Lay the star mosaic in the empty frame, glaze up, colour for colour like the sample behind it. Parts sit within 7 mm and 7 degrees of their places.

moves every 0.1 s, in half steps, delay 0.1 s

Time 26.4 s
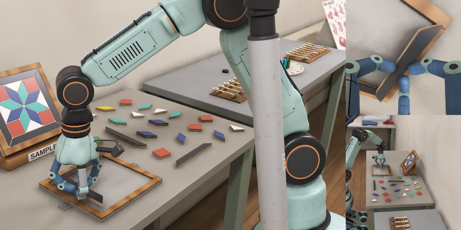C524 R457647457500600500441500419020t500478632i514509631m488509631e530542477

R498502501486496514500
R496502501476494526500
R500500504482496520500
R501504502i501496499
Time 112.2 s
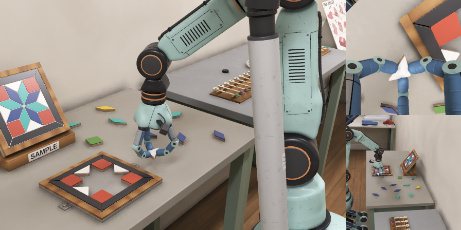C524 R491643492501600501403500525019t500482632i514508633m485508633e561531484

R416504418497544503500
R428510427496538501500
R446522446498530501500
R464532466498518501500
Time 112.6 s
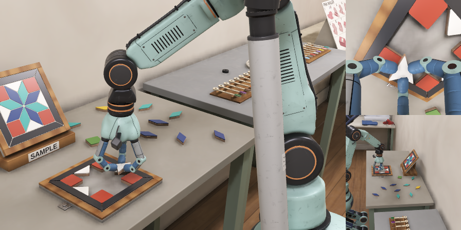C524 R474645474501600501417500556019t500482632i514508633m485508633e546535483

R484532485499508503500
R494524496
R500516500
R500510500
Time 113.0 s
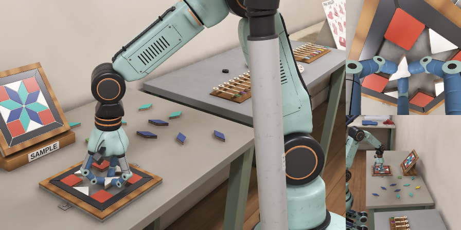C524 R472651472500600500419499559019t500482632i514508633m485508633e542537482

hold
R500502500
hold
hold
Rt500503499i495497497m504497497
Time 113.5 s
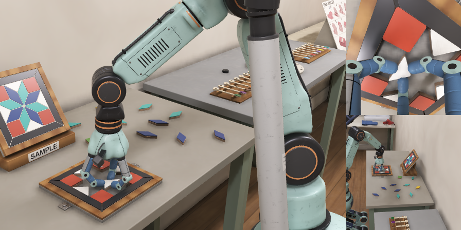C524 R472651472499600500419499558019t500482632i514508633m485508633e541537482

Rt500501500i498499499m501499499
Rt500499500i501501500m499501500
Rt500497500i503501500m498501500
Ri502501500
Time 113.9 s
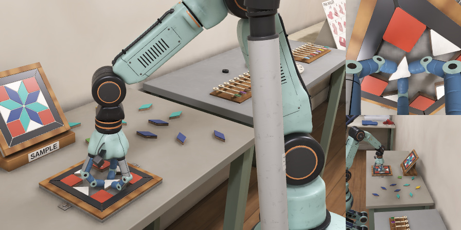C524 R472651472499600500419499558022t500480632i516509633m484509633e541537482

hold
R500500500499500496500t500501500i502501500m499501500
R503494497491500486500t500501500m499501500
R508490493483500477500
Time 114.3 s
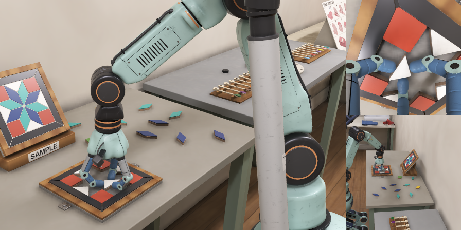C524 R472651471504600498419505558024t500479632i518510633m483509633e540537483

R520492486487500481500
R530498478
R533498475
R528500479
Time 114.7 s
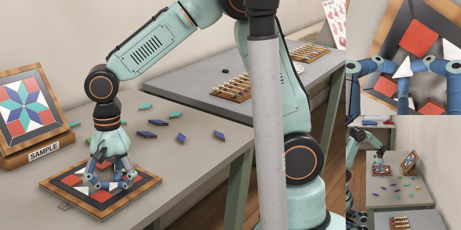C524 R478650467512599492420514558025t500479632i518510633m482510633e541537482

R517500487
R508500493
hold
Ri499500499
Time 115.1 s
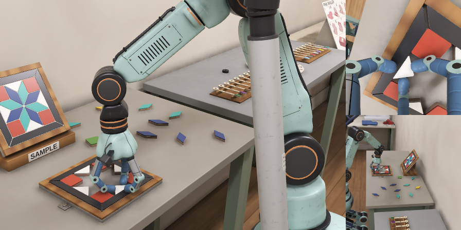C524 R480650465512599492420514558026t500479632i519511633m482511633e543536482

R499496503i499499499
R497492503
hold
hold
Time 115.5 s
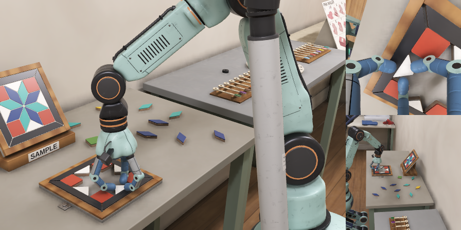C524 R480649466512599492420515558025t500479632i518510632m482510633e543536482

hold
R500490500501500502500t500493500i506504500m494504500
R503482501
R510476511501500504500
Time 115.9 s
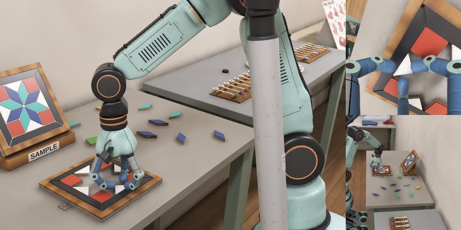C524 R480647466511599492420514558034t500475632i521512632m479512633e544536482

R520476525
R538484546503500503500
R554494565
R566500580503502501500
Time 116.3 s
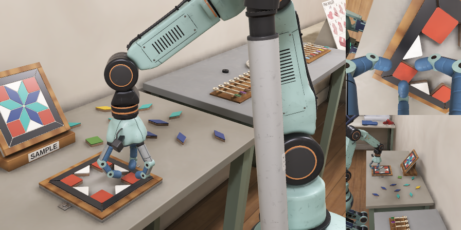C524 R488643476509599494419511558039t500472632i524514632m476514633e555533484

R571500587503502503500
R573500588503500503500
R576500591
R575500592504500500500
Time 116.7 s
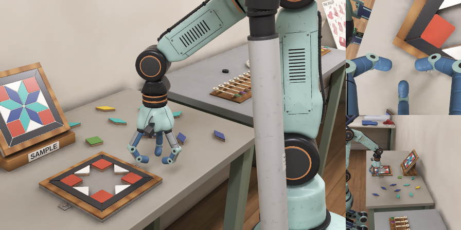C524 R503643495506600494420509559039t500472632i524514632m476514633e568530482

R572500591505500502500
R574500590505500502500
R574500590504500500500
R572500591504500500500
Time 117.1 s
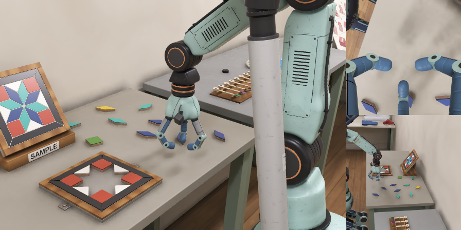C524 R519643514504600496420505559039t500472632i524514632m476514633e573529474

R572502591504500500500
R575502592504500500500
R575500592504500500500
R570504585504500500500
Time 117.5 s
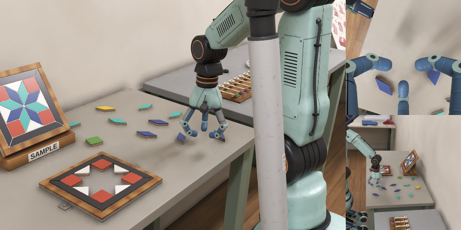C524 R535643534502600497420503559039t500472632i524514632m476514633e567530473

R563510577505500502500
R544524556
R528536536504502500500
R513538519
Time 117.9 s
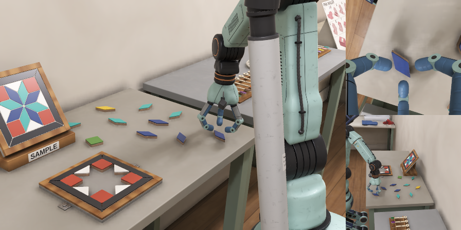C524 R545648546500600499420500560039t500472632i524514632m476514633e562531481

R505530507
R500516500
hold
hold
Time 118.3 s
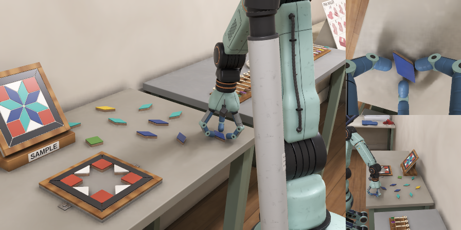C524 R545652547500600500420500560039t500472632i524514632m476514633e561531484

hold
Rt500506500i496497500m505497500
hold
Rt500506500
Ri496498500m505497500
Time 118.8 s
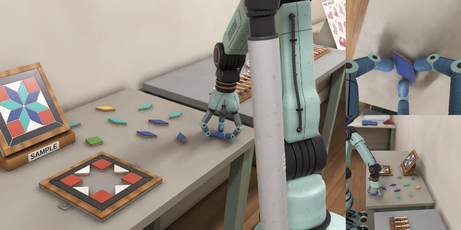C524 R545652547500600500420500560030t500478632i521512632m480512633e561531484

Rt500502500i496498500m505497500
Rt500497500i500501500
Rt500499499i498499499m502499498
R500502500t500500499i497499498m503499497
hold
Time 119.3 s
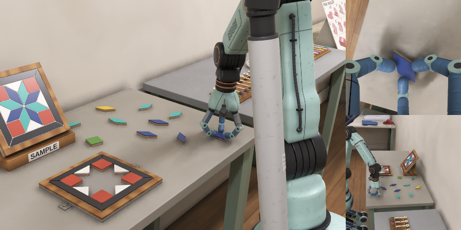C524 R545652547500600500420500560028t500477632i520511632m482509633e561531484

hold
hold
R500498500
hold
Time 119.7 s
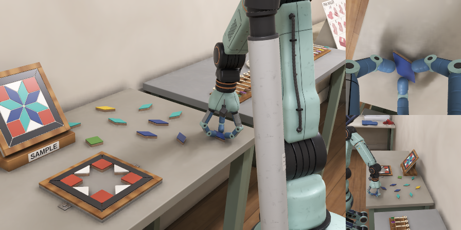C524 R545652547500600500420500560027t500478632i520511632m482509632e561531483

R501496502
R500490500i497498499
R500484500
R493476494
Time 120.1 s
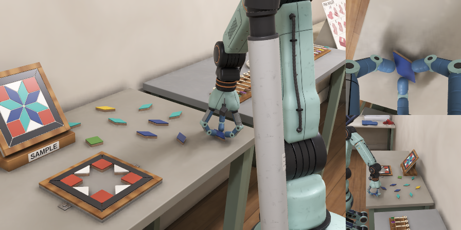C524 R545650547500600500420500560027t500478632i520511633m482509632e561531482

R484466485500504500500
R463466469500510500500
R439478450500514500500
R421492436498518501500
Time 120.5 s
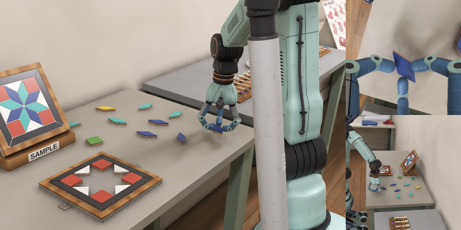C524 R539644542500600501423500564027t500478632i520511633m483509632e565530475

R411498426498522501500
R407500422499524503500i497498498
R404500418499524503500m502500500
R404500418496522501500t500501499
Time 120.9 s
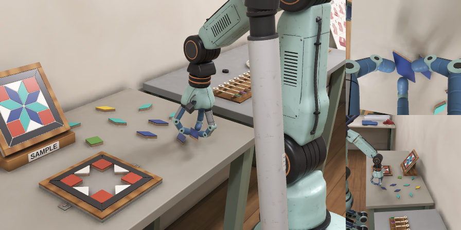C524 R520643526500600501435499576027t500478632i520511633m483509632e570530476

R402502419496522501500
R402502419499524503500
R404500418499524503500
R404500420496524501500
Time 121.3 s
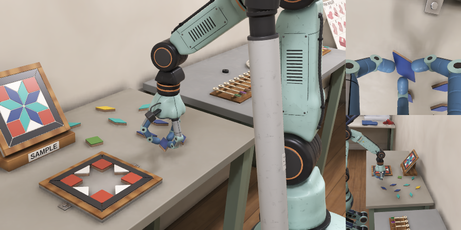C524 R499643509501600501449499586027t500478632i520511633m483509633e564531483

R402502421496524501500
R406502424499522503500
R413500428499520503500
R429506441497518503500
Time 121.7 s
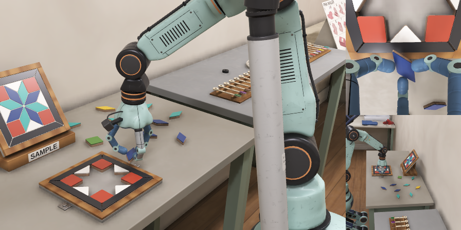C524 R477643490500600501466499594027t500478632i520511633m483509633e551534485

R454516462498512501500
R475516479498506501500
R488508492
hold
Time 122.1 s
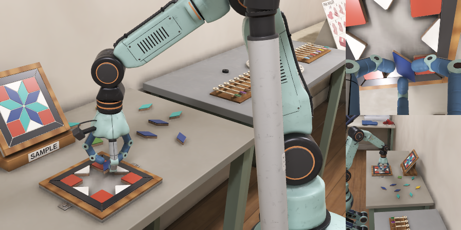C524 R470645484500600500471500596027t500478632i520511633m483509633e544536485

hold
R500504500500504500500
R500508500500506500500
R500512500
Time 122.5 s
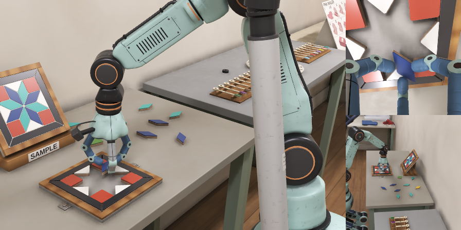C524 R470646484500600500474500596027t500478632i520511633m483509633e543536485

R500512500
R501512502
R501510504
hold
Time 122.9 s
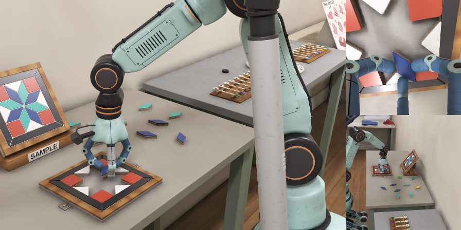C524 R470649484500600500474500597027t500478632i520511633m483509633e542537485

hold
hold
Rt500501500i498499499m501500500
Rt500501500i499500500m501500500
Rt500498500i502501500m498501500
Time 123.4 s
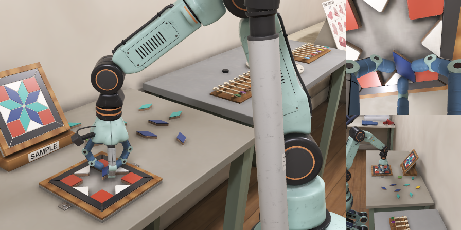C524 R470649485500600500474500596027t500478632i520511633m483509633e542537485

Rt500495500i504502500m496502500
Rt500494500i505503500m493504500
Rt500496500i503502500m494504500
hold
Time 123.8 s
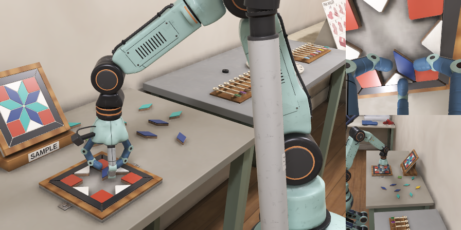C524 R470649485500600500474500596038t500472632i524513633m477512633e542537485

hold
R500496500m500501500
R500488500t500500501
R505480507
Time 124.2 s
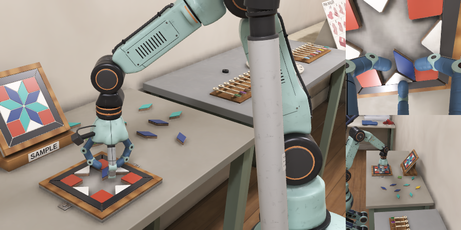C524 R470647485500600500474500596040t500472632i524513633m476514633e543536485

R509472518500502500500
R518476542500506500500
R530488570500508500500
R539498588500510500500
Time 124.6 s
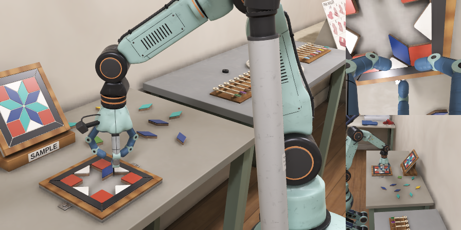C524 R474643494500600500477500597040t500472633i524513633m476514633e548535486

R544500601502512499500
R547500604502512499500
R548500606502514499500
R547500609502514499500
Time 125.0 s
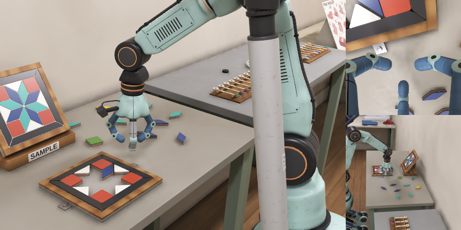C524 R484643516500600500487500599040t500472633i524513633m476514633e552534488

R547500609502512499500
R546500607502512499500
R546500607502512499500
R547500609502514499500
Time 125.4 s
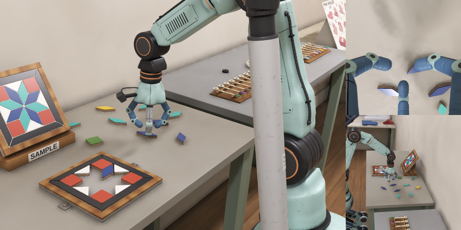C524 R494643539499600500496500600040t500472633i524513633m476514633e551535492

R547500609502514499500
R547500609502512499500
R547500609502512499500
R545504605501512497500
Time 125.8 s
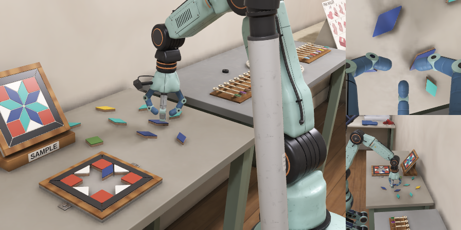C524 R504643563499600499506501600040t500472633i524514633m476514633e549538501

R543508597501512497500
R534518579502510499500
R522532554502506499500
R512538527502504499500
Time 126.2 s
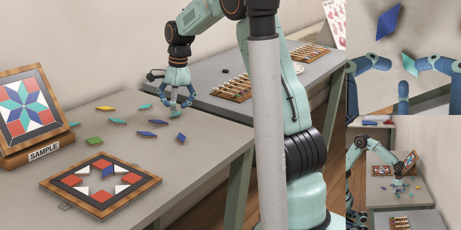C524 R511647580500600499513501599040t500472633i524514633m476514633e546543512

R504532511
R501522502
hold
R499504498
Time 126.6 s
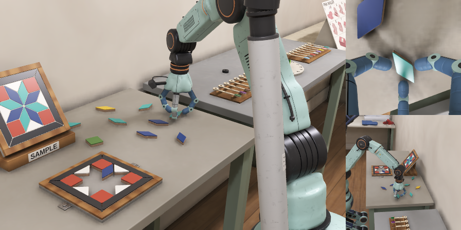C524 R512652581500600500514500599040t500472633i524514633m476514633e545545514

hold
R500500500
Rt500505500i495498500m505497500
hold
Rt500505500i495497500
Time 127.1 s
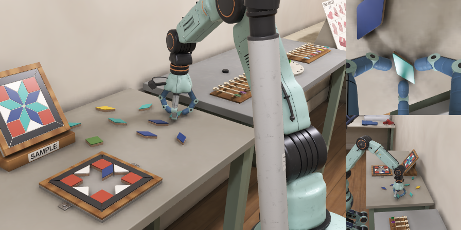C524 R512652581500600500514500599036t500474633i522513633m478513633e545545514

Rt500503500i495497500m505497500
Rt500503500i496497500m505497500
Rt500499499i499499499m501499499
Rt500500498i497498497m503499497
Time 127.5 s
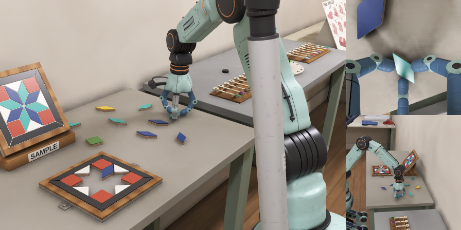C524 R512652581500600500514500599028t500477633i519511634m481510634e545545514

hold
Ri497499498
hold
hold
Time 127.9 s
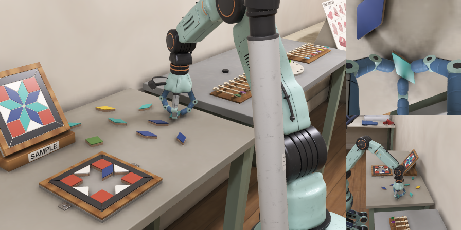C524 R512652581500600500514500599028t500476632i519510632m481510632e545545514

R500498500
R500496500
R500494500
R500490500
